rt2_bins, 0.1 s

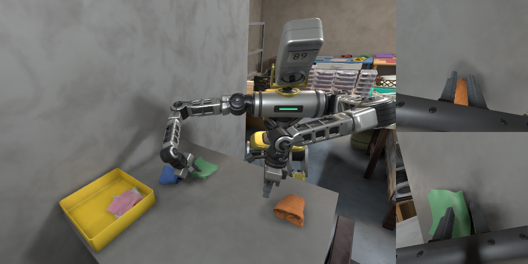R 268 -406 26, -42 41 -81, 79 -28 -55, 32. L 432 -104 112, 7 -14 -99, -99 10 -8, 20. Base. Camera 982 -187 637, -86 -23 -45, -22 97 -8

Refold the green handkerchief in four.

0 128 128 128 128 127 128 182 128 128 128 128 128 128 209 128 128 128
